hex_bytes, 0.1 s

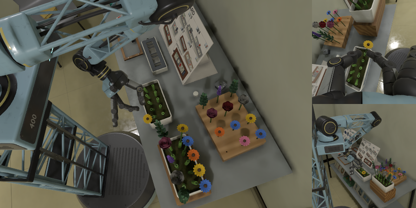R -219 893 426, 57 69 -44, -79 33 -51, 12, tips 0 -19 176, 30 124 157, 0 17 178, -30 124 157. Camera 1094, -14 90 42, 99 16 0

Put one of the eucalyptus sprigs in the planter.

82772285584D80074AEAD800800800800800800800800800800800800
